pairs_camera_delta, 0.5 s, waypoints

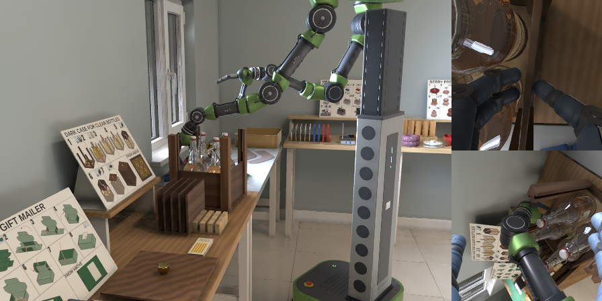R 12 -282 2075, -73 68 -5, 60 69 41, 126, tips 0 -75 145, 12 74 146, -12 74 146. L -187 64 1994, 3 100 2, -94 2 33, 13, tips 0 16 145, 12 -14 146, -12 -14 146. Base. Camera 1414, -1 -98 -21

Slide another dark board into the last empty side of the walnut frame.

R: position x=+0 y=+0 z=+0 rotation rx=+0.0 ry=-0.1 rz=+0.1 thumb thumb_x=+0 thumb_y=+0 thumb_z=+0 index index_x=+0 index_y=+0 index_z=+0 middle middle_x=+0 middle_y=+0 middle_z=+0 | L: position x=+7 y=-155 z=-50 rotation rx=+0.2 ry=-1.7 rz=+1.0 grip=+2 thumb thumb_x=+0 thumb_y=+1 thumb_z=+0 index index_x=+0 index_y=-1 index_z=+0 middle middle_x=+0 middle_y=-2 middle_z=+0 | base forward=+0 left=+0 turn_left=+0.0
